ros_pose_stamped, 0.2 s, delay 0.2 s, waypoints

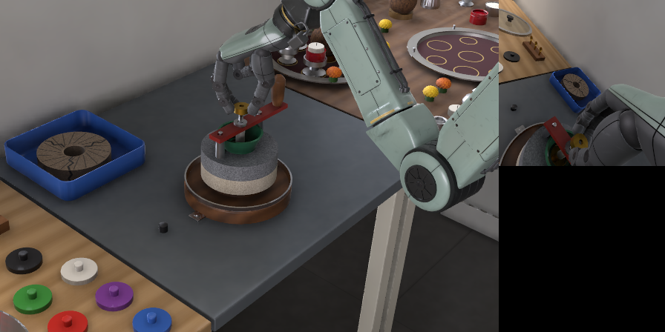R 246 -523 189, 1 0 -100, 63 -77 0, 19, tips 19 38 148, 31 76 150, 7 77 150, -14 51 68. Base. Camera 871 519 854, -44 -71 -55, -86 50 4
pose: {position: {x: 0.2462, y: -0.5226, z: 0.1891}, orientation: {x: -0.942, y: -0.337, z: -0.003, w: 0.001}}
gripper: {position: 0.0193}
thumb: {thumb_x: 0.0190, thumb_y: 0.0378, thumb_z: 0.1483}
index: {index_x: 0.0306, index_y: 0.0757, index_z: 0.1497}
middle: {middle_x: 0.0075, middle_y: 0.0767, middle_z: 0.1503}
ring: {ring_x: -0.0135, ring_y: 0.0513, ring_z: 0.0677}
base: {forward: 0.0000, left: 0.0000, turn_left: 0.000}

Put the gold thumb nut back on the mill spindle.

pose: {position: {x: 0.2462, y: -0.5228, z: 0.1840}, orientation: {x: -0.943, y: -0.333, z: -0.002, w: -0.001}}
gripper: {position: 0.0043}
thumb: {thumb_x: 0.0188, thumb_y: 0.0547, thumb_z: 0.1428}
index: {index_x: 0.0292, index_y: 0.0679, index_z: 0.1475}
middle: {middle_x: 0.0075, middle_y: 0.0666, middle_z: 0.1461}
ring: {ring_x: -0.0135, ring_y: 0.0506, ring_z: 0.0677}
base: {forward: 0.0001, left: 0.0000, turn_left: 0.000}
